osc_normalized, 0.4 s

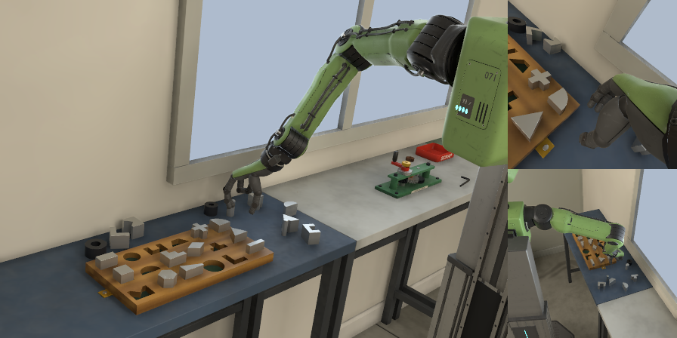R 254 -558 71, 8 10 -99, 56 -83 -4, 47, tips 15 16 124, 24 78 125, 6 78 125, -10 41 65. Camera 1018 765 786, -48 -80 -37, -88 47 12

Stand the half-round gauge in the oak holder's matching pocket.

[0.036, 0.008, 0.000, 0.000, 0.000, 0.015, 0.02, 0.000, 0.000, 0.000, 0.000, 0.000, 0.000, 0.000, 0.000, 0.000, 0.000, 0.000, 0.000]
